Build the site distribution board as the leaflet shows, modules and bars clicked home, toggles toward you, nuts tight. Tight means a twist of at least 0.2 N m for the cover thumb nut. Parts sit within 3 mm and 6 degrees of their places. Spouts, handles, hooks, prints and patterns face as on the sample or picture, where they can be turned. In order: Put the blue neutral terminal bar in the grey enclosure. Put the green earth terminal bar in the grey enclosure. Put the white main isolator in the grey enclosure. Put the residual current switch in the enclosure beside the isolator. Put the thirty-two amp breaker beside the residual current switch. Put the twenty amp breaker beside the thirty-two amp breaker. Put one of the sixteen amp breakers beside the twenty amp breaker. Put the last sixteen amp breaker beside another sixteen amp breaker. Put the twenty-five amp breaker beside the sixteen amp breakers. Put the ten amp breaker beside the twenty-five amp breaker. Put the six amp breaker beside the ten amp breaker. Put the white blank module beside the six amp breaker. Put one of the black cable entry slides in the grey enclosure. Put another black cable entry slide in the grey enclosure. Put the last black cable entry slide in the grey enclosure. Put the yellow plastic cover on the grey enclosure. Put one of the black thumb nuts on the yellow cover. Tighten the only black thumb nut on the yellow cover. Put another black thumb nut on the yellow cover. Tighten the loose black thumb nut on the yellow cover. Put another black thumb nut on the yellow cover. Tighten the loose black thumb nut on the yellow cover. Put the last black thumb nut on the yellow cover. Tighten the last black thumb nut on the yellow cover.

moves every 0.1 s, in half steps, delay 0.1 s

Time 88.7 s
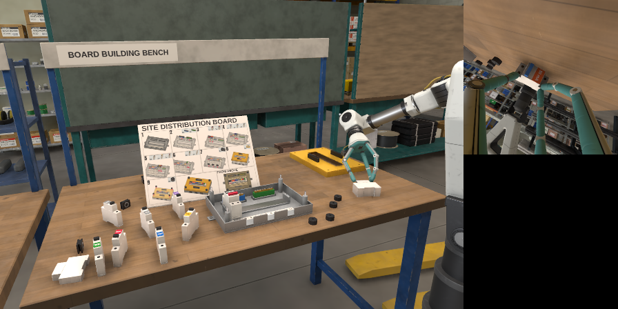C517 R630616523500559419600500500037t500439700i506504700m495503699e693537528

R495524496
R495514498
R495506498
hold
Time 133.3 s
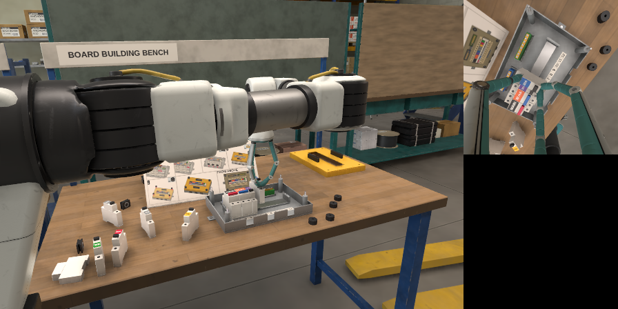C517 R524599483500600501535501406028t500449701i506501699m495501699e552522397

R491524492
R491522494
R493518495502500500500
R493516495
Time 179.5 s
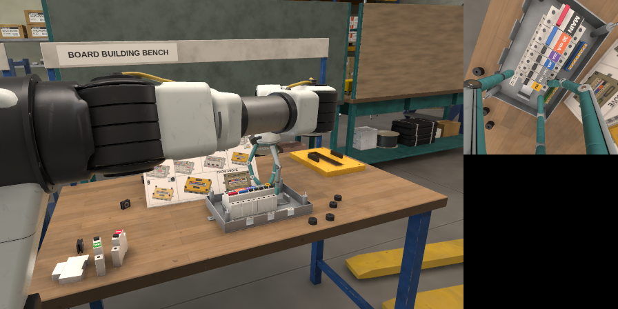C517 R531604498499600498464501593065t500428699i520511700m480511700e542527410

R484404489502476500500
R473410481502458500500
R458436472502432500500
R445462464500410500500
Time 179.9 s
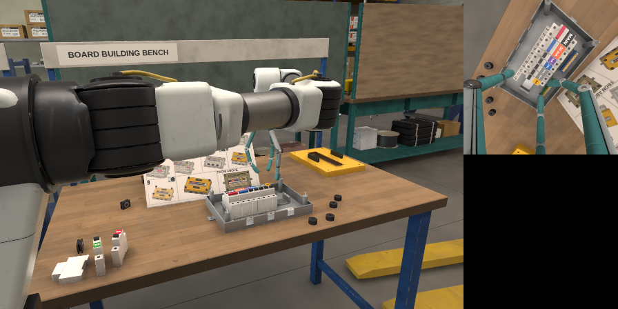C517 R528590496499600499448500585065t500428699i520511700m480511700e544523408

R434484456500394500500
R431494454500386502500
R427500453500382502500
R427502453500382502500
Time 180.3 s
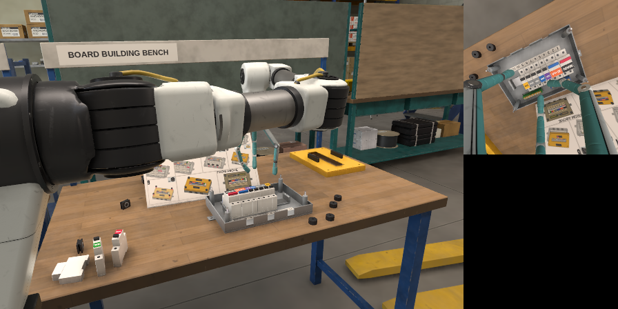C517 R517589490499600499409500542065t500428699i520511700m480511700e546523406

R427504453500380502500
R427504451502380502500
R427504451502380502500e505496495
R427504451500380502500
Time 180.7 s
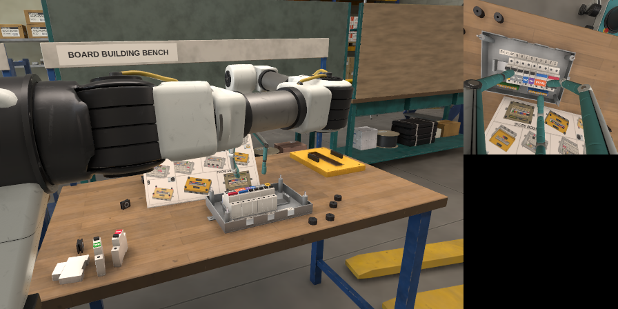C517 R506590483499600499402499478065t500428699i520511700m480511700e547523404

R427504453500380502500
R427504453500380502500
R427504453500380502500
R427504451500380502500
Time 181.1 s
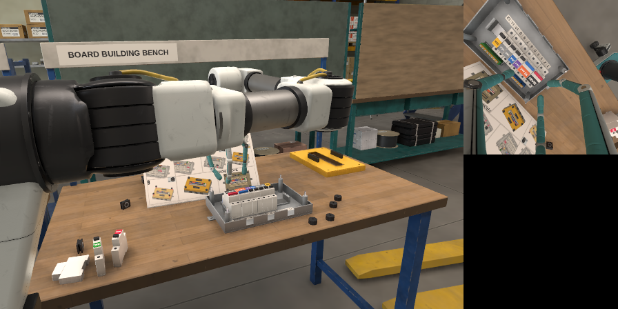C517 R495591476499600499435499424065t500428699i520511700m480511700e547523404

R425504451500380502500
R425506453500378502500
R427506453500378502500
R427504453500380502500
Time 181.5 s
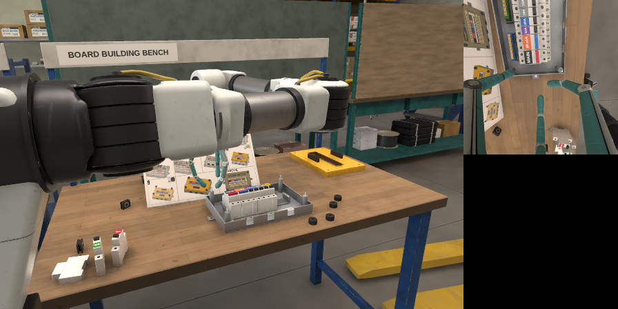C517 R484592469499600498495498400065t500428699i520511700m480511700e545524406

R427504453502380502500e487500516
R427504453502380502500
R427506453500380502500
R427506451500380502500
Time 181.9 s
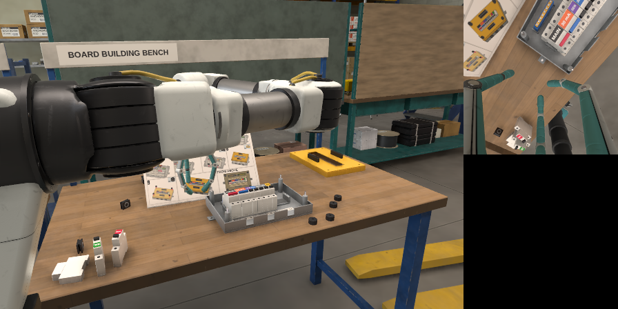C517 R473593462500600499557499418065t500428699i520511700m480511700e543525409

R427506451500380500500
R427506451500380502500
R427506453500380500500
R427506453500380502500
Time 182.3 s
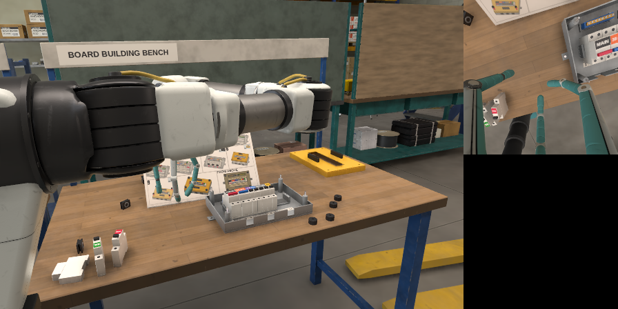C517 R461595455500600499595499469065t500428699i520511700m480511700e539526413

R427506453500380502500e473506528
R429506453500380502500e469504529
R427504451502380500500
R427504453502380500500
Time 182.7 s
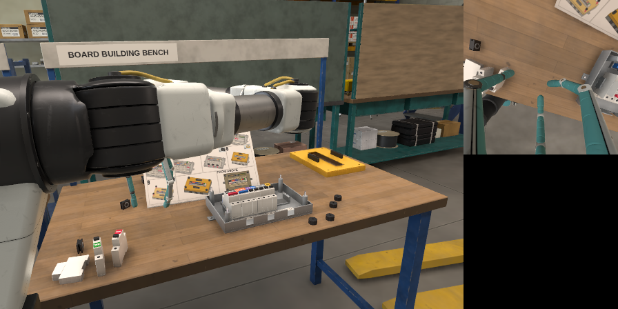C517 R450596448500600499594500533065t500428699i520511700m480511700e533527419

R427506451500380500500
R427506451500380500500
R427506451500380500500
R429506453500380500500
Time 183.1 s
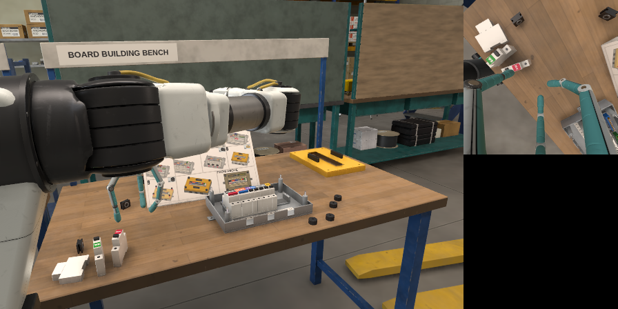C517 R439597441501600500555499583065t500428699i520511700m480511700e525529425

R434506456500390500500e454504531
R442504462500402500500
R454502470500424502500
R467500478500446502500
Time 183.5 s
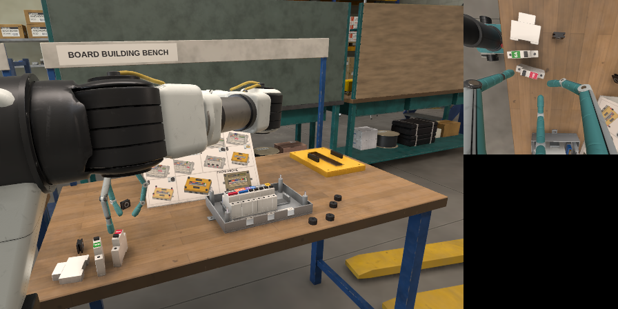C517 R430598435501600501503499600065t500428699i520511700m480511700e517530430

hold
R491498492500486500500
hold
hold
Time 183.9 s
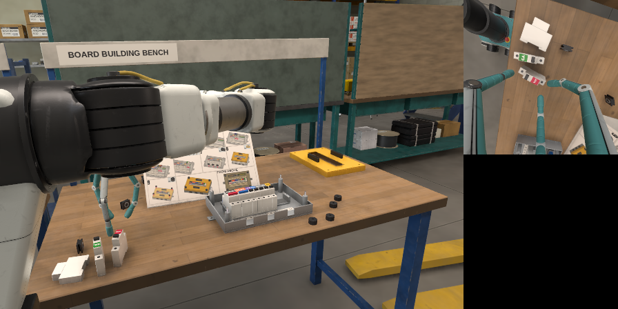C517 R427598434500600500490500599065t500428699i520511700m480511700e515530431

hold
R499502496
R501508496
R501518496
R503528496
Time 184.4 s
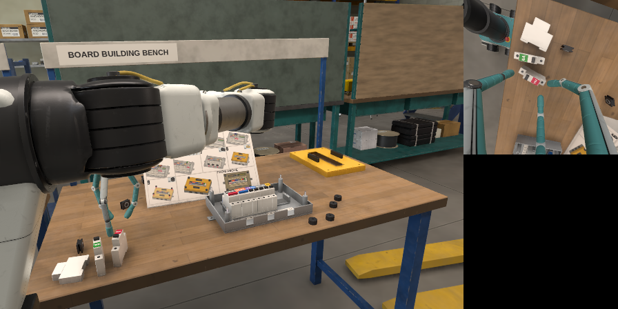C517 R427599434500600500490500599065t500428699i520511700m480511700e515531431

R503536496
R502538498500500500500
R501536496
R499530496
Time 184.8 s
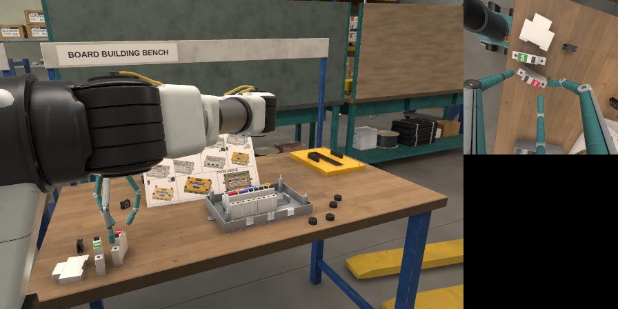C517 R428605434500600500490500599065t500428699i520511700m480511700e516533431

R499520496
R499510494
R499504494
hold
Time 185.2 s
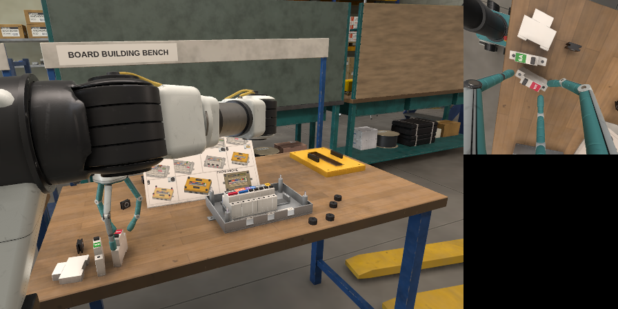C517 R428608433500600500490500599065t500428699i520511700m480511700e516535430

hold
R498498498
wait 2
Rt500527500i483490498m517491498
Rt500533500
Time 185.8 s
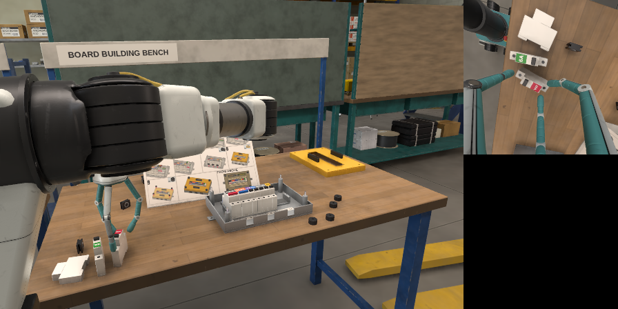C517 R428609433500600500490500599063t500430699i519511700m481511699e516535430

Rt500528500
Rt500520499i494496499m506495499
Rt500528497i491491497m509491497
Rt500528496i489485495m512485495
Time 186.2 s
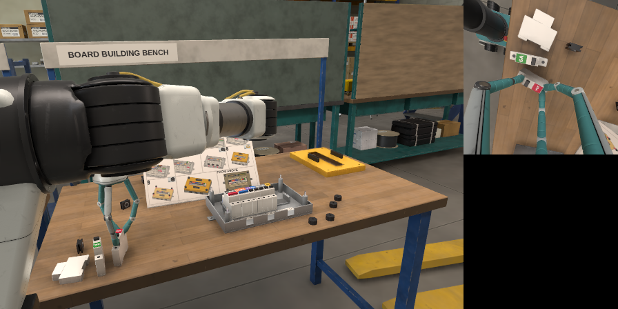C517 R428608433500600500490500599031t500455701i506508700m494508700e516535430

Ri486479492m514479492
Ri484472488m516473489
Ri484469486m516469486
hold
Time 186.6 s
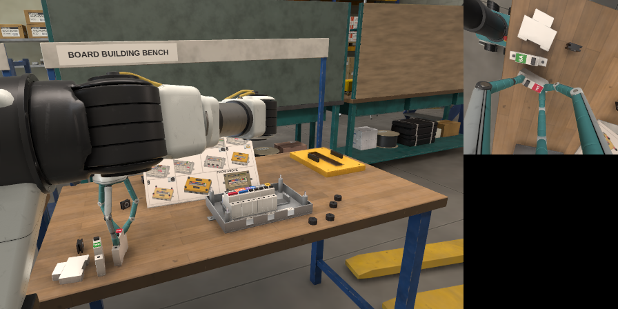C517 R428608433500600500490500599028t500452701i506504699m495504699e516535430

hold
hold
hold
R500490498500502500500
R504478501500508500500
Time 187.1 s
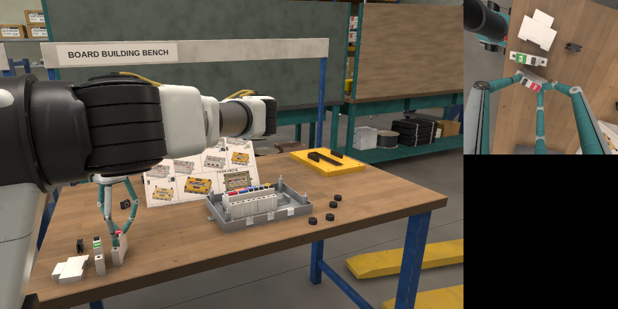C517 R428608433500600500490500599028t500449701i506501699m495501699e516535430

R513464506500524500500
R526452515500542500500
R543450524500568500500
R555450532500588500500
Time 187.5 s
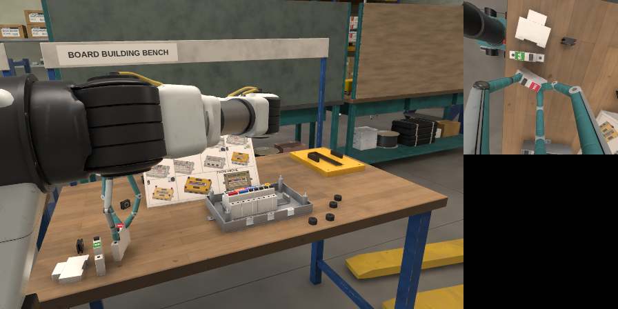C517 R431602435500600500508500600028t500449701i505501699m495501698e519532429

R564456539500606500500
R570460542500614500500e562472458
R572464543500618500500
R573464545502620498500
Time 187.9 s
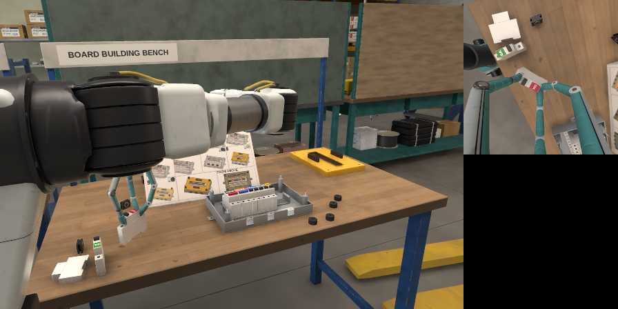C517 R442596442500600499562501578028t500449701i505501699m495501698e528528423

R574464543500620498500
R573464545500620498500
R573466545500620500500
R574464543502620500500
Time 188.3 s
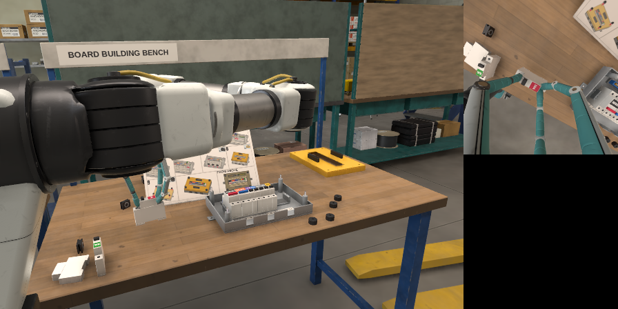C517 R454591449500600500597500525028t500449701i505501699m495501698e536526417

R574464543502620498500
R574464543502620498500
R573464545500620498500
R573466545500620500500
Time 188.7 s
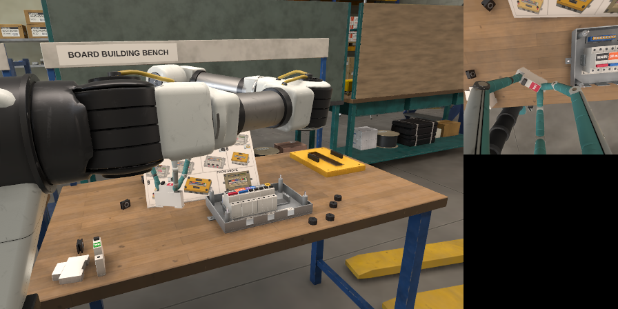C517 R465586457500600500592500461028t500449701i505501699m495501698e541524411

R574464543500620500500
R574464543502620500500e525484470
R574464543502620498500
R574466543502620498500
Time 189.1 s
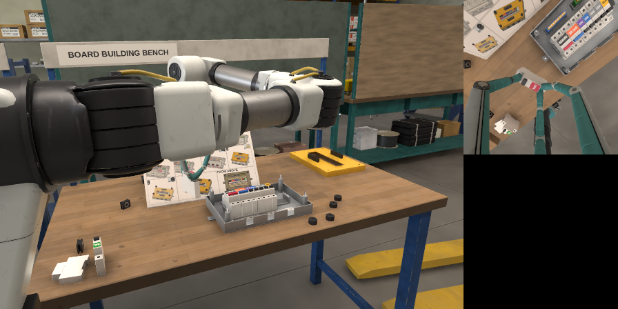C517 R477581464500600500549500413028t500449701i505501699m495501698e544522407

R572470543500620498500
R571472545500620500500
R573476545502620500500
R573480545502622500500
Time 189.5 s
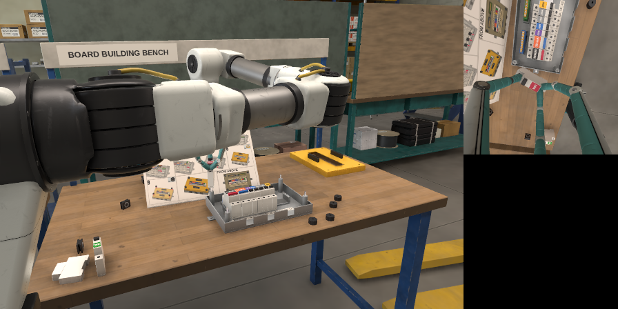C517 R489577471500600500487500401028t500449701i505501699m495501698e546521405

R574484543502622498500
R574486543500620498500
R574488543500620498500
R574488543502620500500
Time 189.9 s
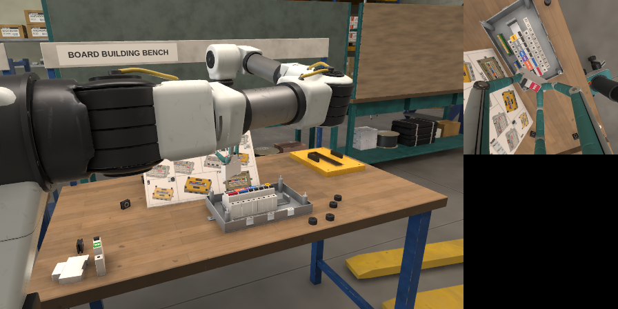C517 R501575479500600500429500430028t500449701i505501699m495501698e546521405

R574488543502620498500
R572488543502620498500e497492508
R571488545502620498500
R571488545502620498500
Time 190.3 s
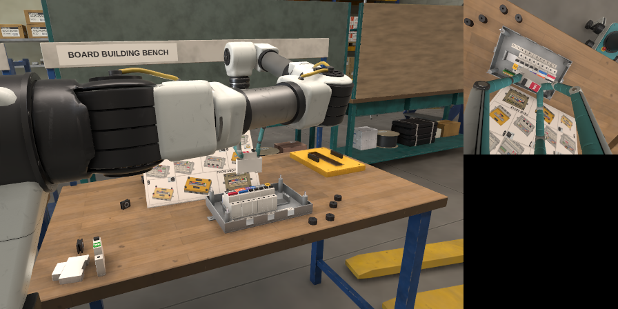C517 R512574486500600500401500487028t500449701i505501699m495501698e546520405

R574488543502620500500
R574488543502620500500
R574488543502620500500
R572490543502618498500
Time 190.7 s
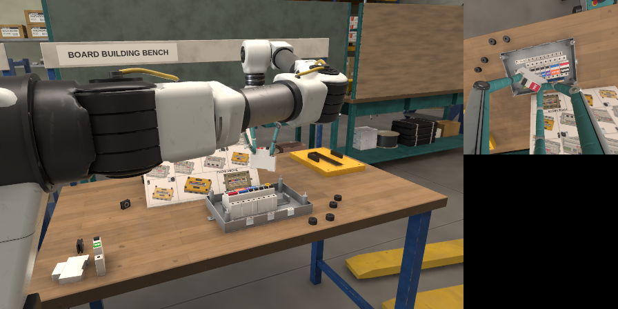C517 R524573494500600500413500550028t500449701i505501699m495501698e544519408

R567504538500610498500
R559522533500598498500
R545556524500576500500
R530588515502552500500
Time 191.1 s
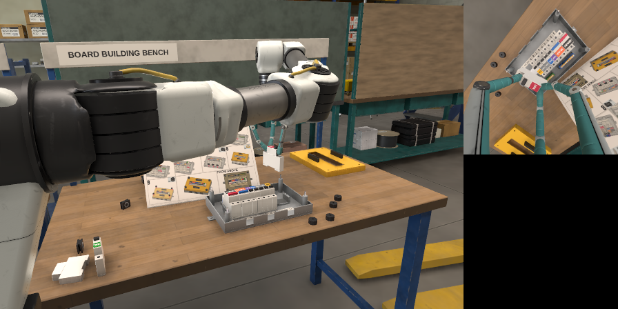C517 R534576500500600500452500588028t500449701i505501699m495501698e541520411

R517610507502530498500
R508614501
R502594498
R498568498
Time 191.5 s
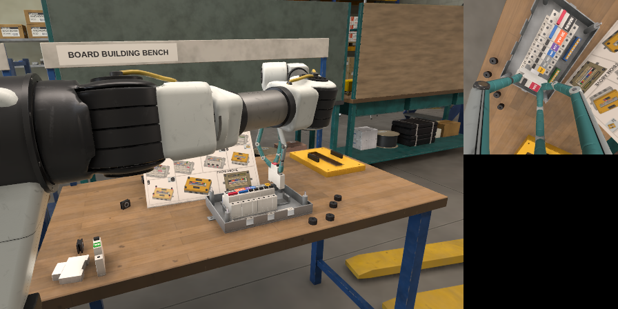C517 R536593501501600500464500593028t500449701i505501699m495501698e541525411

R499538496
hold
R497504495
hold
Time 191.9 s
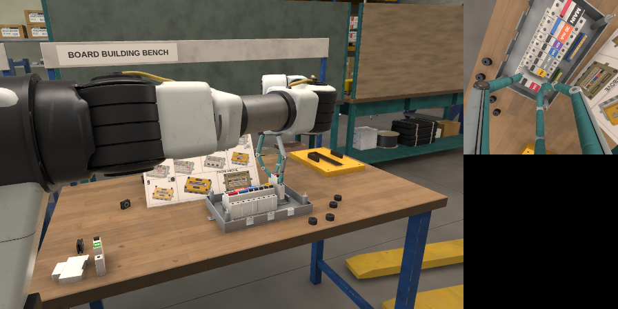C517 R537599501501600501464500593028t500449701i505501699m495501698e541526410

hold
R498496498500500502500
hold
hold
hold
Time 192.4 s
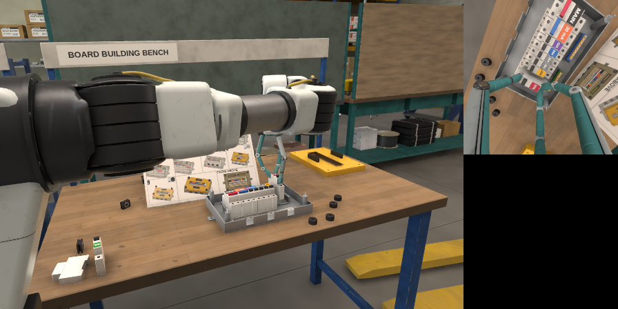C517 R537599501500600500464500593028t500449701i505501699m495501698e541526411

R497500495498500500500
R495504495494500499500
R492514497492500499500
R490522496
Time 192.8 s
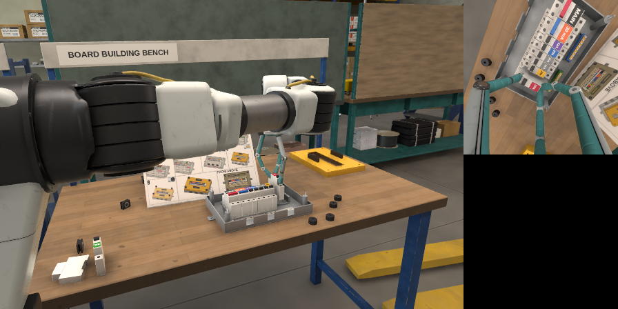C517 R536599501500600499464501593028t500449701i505501699m495501698e540527412

R490524496496500499500
R491522494
R493518495
R493516495
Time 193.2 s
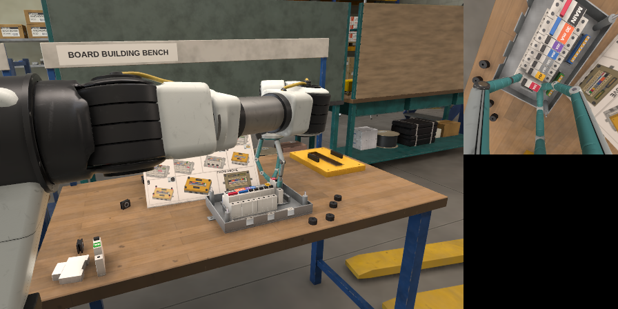C517 R535603501500600496464504593028t500449701i505501699m495501698e539528413

R495512495
R497508495
hold
hold
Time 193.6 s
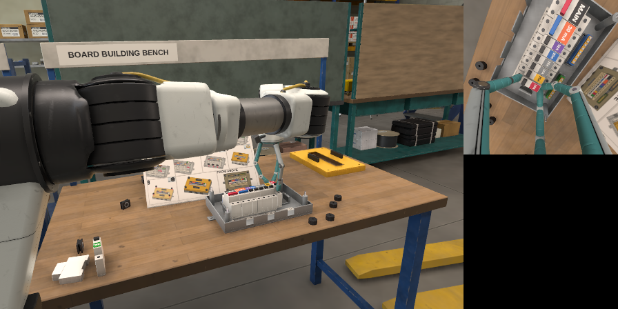C517 R535606501500600496464504593028t500449701i505501699m495501698e539529413

hold
hold
R499498496
R499500496
R499506496
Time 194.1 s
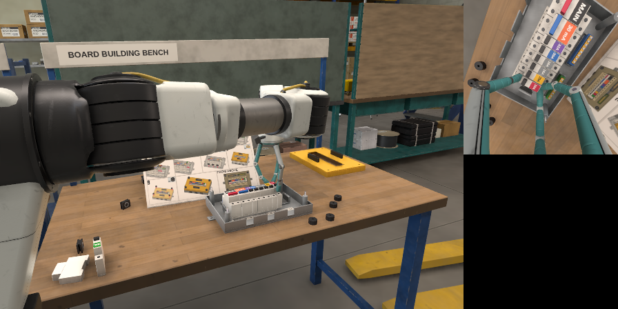C517 R535607501500600496464504593028t500449701i505501699m495501698e539529413

R498512498
R499518496
R499526496
R501530496
